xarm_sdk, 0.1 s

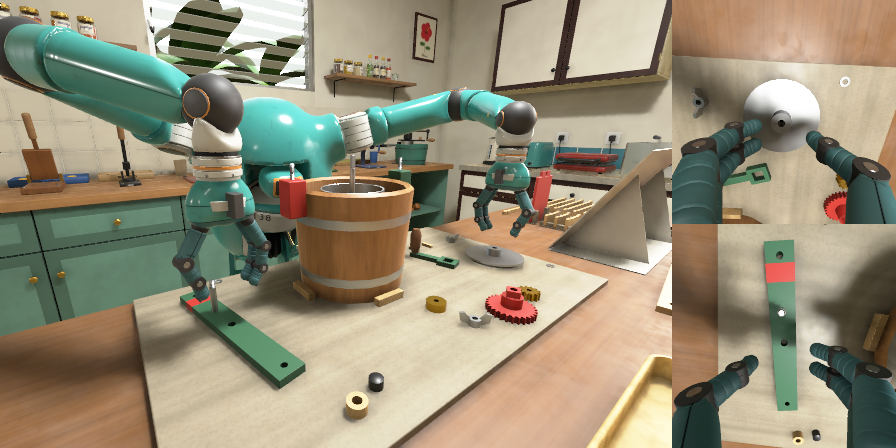R 530 -136 94, -1 -2 -100, -47 88 -1, 56, tips 0 -37 146, 12 36 147, -12 36 147. L 435 459 92, 1 0 -100, 96 28 1, 48, tips 0 33 145, 12 -32 147, -12 -32 147. Base. Camera 967 -123 296, -91 31 -28, 33 95 0
right.set_servo_cartesian([530.0, -136.4, 94.4, -179.6, -1.2, -152.0])
right.set_gripper_position(376)
right.move_thumb(0.0, -37.0, 145.7)
right.move_index(11.5, 36.0, 146.6)
right.move_middle(-11.5, 35.8, 146.9)
left.set_servo_cartesian([435.4, 458.7, 92.1, 179.7, 0.2, 106.0])
left.set_gripper_position(323)
left.move_thumb(0.0, 33.0, 145.3)
left.move_index(11.5, -31.9, 146.7)
left.move_middle(-11.5, -32.1, 146.5)
base.move(0.0, 0.0, 0.0)

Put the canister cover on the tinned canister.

right.set_servo_cartesian([530.1, -136.3, 94.3, -179.6, -1.2, -152.0])
right.set_gripper_position(378)
right.move_thumb(0.0, -37.3, 145.7)
right.move_index(11.5, 36.4, 147.3)
right.move_middle(-11.5, 36.1, 146.9)
left.set_servo_cartesian([433.9, 456.5, 62.8, 179.6, 0.3, 106.0])
left.set_gripper_position(321)
left.move_thumb(0.0, 33.1, 145.3)
left.move_index(11.5, -31.9, 146.6)
left.move_middle(-11.5, -32.2, 146.5)
